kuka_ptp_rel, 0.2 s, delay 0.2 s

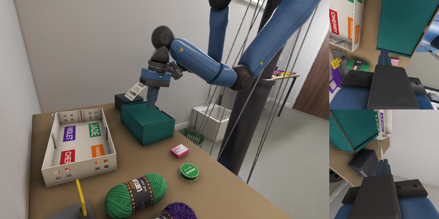R joints -20 -20 120 -29 -42 -65, 497 -137 170, 90 -1 -43, 43 13 89, 0. L joints -15 20 97 -3 -109 -64, 552 98 158, 14 2 -99, -97 -20 -14, 0. Torso joints 786. Camera 743 599 386, -41 -82 -41, -91 40 10

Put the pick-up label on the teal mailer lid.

R: PTP_REL {A1 -7.60, A2 5.32, A3 -5.85, A4 -8.08, A5 -5.37, A6 9.60}
R: GRIP(0.1)
L: PTP_REL {A1 0.01, A2 0.07, A3 -0.15, A4 0.01, A5 0.06, A6 -0.01}
